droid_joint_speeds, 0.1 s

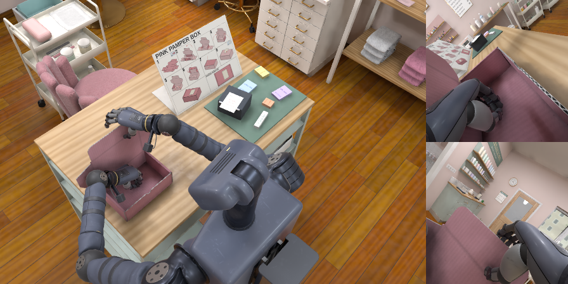R joints 38 13 -27 109 18 -63 14, 634 -40 1110, 52 24 -82, 74 35 58, 58, tips 15 10 124, 21 83 125, 4 83 125, -13 83 122, -27 85 109. L joints 51 18 -61 68 88 -61 -62, 549 -10 855, 1 -13 -99, 3 99 -13, 0, tips 15 -43 121, 21 -56 124, 5 -58 125, -13 -61 122, -27 -63 109. Torso joints 752. Base. Camera -181 371 2233, 39 -44 -81, -72 -69 3

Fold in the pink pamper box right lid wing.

[-0.05, 0.01, 0.00, 0.10, -0.03, -0.04, 0.02, 0.44, 0.000, 0.029, 0.000, -0.005, -0.024, 0.001, 0.000, -0.024, -0.002, 0.000, -0.017, 0.005, 0.001, -0.021, 0.000, 0.00, 0.01, 0.00, 0.02, 0.00, 0.00, 0.01, 0.90, 0.000, 0.000, 0.000, 0.000, 0.000, 0.000, 0.000, 0.000, 0.000, 0.000, 0.000, 0.000, 0.000, 0.000, 0.000, 0.000, 0.000, 0.000, 0.00]
